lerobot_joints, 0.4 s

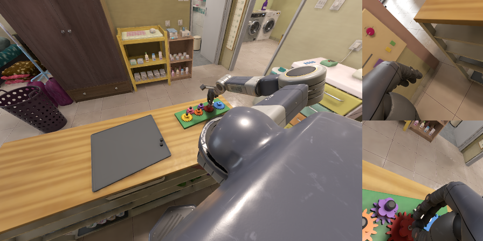R joints 98 99 -119 76 84 -31 36, 354 -687 893, 0 0 -100, 67 -74 0, 10, tips 15 34 124, 24 58 126, 6 60 125, -10 43 56, -22 42 51. L joints 107 4 -62 126 12 -92 -10, 331 409 876, 0 0 -100, -87 -50 0, 96, tips 15 12 123, 21 -106 124, 4 -106 125, -13 -107 122, -28 -104 102. Torso joints 561. Base. Head -50 48. Camera 83 -62 1421, 43 -51 -74, -76 -65 0
{"right_j1.pos": 98.0, "right_j2.pos": 98.5, "right_j3.pos": -119.3, "right_j4.pos": 75.5, "right_j5.pos": 84.3, "right_j6.pos": -31.1, "right_j7.pos": 35.7, "right_grip.pos": 11, "right_thumb_x.pos": 14.6, "right_thumb_y.pos": 33.6, "right_thumb_z.pos": 124.1, "right_index_x.pos": 24.0, "right_index_y.pos": 58.3, "right_index_z.pos": 125.7, "right_middle_x.pos": 6.0, "right_middle_y.pos": 59.5, "right_middle_z.pos": 125.0, "right_ring_x.pos": -10.5, "right_ring_y.pos": 43.3, "right_ring_z.pos": 55.6, "right_little_x.pos": -22.0, "right_little_y.pos": 41.8, "right_little_z.pos": 51.1, "left_j1.pos": 107.4, "left_j2.pos": 3.8, "left_j3.pos": -62.0, "left_j4.pos": 126.4, "left_j5.pos": 11.7, "left_j6.pos": -91.7, "left_j7.pos": -10.1, "left_grip.pos": 100, "left_thumb_x.pos": 15.1, "left_thumb_y.pos": 12.0, "left_thumb_z.pos": 123.1, "left_index_x.pos": 21.1, "left_index_y.pos": -105.7, "left_index_z.pos": 124.2, "left_middle_x.pos": 4.0, "left_middle_y.pos": -106.2, "left_middle_z.pos": 125.3, "left_ring_x.pos": -12.5, "left_ring_y.pos": -106.9, "left_ring_z.pos": 121.5, "left_little_x.pos": -28.1, "left_little_y.pos": -104.4, "left_little_z.pos": 102.2, "t1.pos": 561.2, "forward.pos": 0.0, "left.pos": 0.0, "turn_left.pos": 0.0, "pan.pos": -49.6, "tilt.pos": 47.8}

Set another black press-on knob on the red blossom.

{"right_j1.pos": 97.6, "right_j2.pos": 96.8, "right_j3.pos": -120.1, "right_j4.pos": 74.3, "right_j5.pos": 82.6, "right_j6.pos": -30.2, "right_j7.pos": 36.4, "right_grip.pos": 0, "right_thumb_x.pos": 15.8, "right_thumb_y.pos": 44.9, "right_thumb_z.pos": 121.0, "right_index_x.pos": 22.6, "right_index_y.pos": 51.8, "right_index_z.pos": 123.6, "right_middle_x.pos": 5.9, "right_middle_y.pos": 54.7, "right_middle_z.pos": 123.1, "right_ring_x.pos": -10.2, "right_ring_y.pos": 43.0, "right_ring_z.pos": 55.5, "right_little_x.pos": -21.6, "right_little_y.pos": 41.7, "right_little_z.pos": 51.2, "left_j1.pos": 107.4, "left_j2.pos": 3.8, "left_j3.pos": -62.0, "left_j4.pos": 126.4, "left_j5.pos": 11.7, "left_j6.pos": -91.7, "left_j7.pos": -10.1, "left_grip.pos": 100, "left_thumb_x.pos": 15.0, "left_thumb_y.pos": 12.0, "left_thumb_z.pos": 123.1, "left_index_x.pos": 21.1, "left_index_y.pos": -105.7, "left_index_z.pos": 124.2, "left_middle_x.pos": 4.0, "left_middle_y.pos": -106.2, "left_middle_z.pos": 125.3, "left_ring_x.pos": -12.5, "left_ring_y.pos": -106.9, "left_ring_z.pos": 121.5, "left_little_x.pos": -28.2, "left_little_y.pos": -104.4, "left_little_z.pos": 102.2, "t1.pos": 561.2, "forward.pos": 0.0, "left.pos": 0.1, "turn_left.pos": 0.0, "pan.pos": -49.5, "tilt.pos": 47.8}
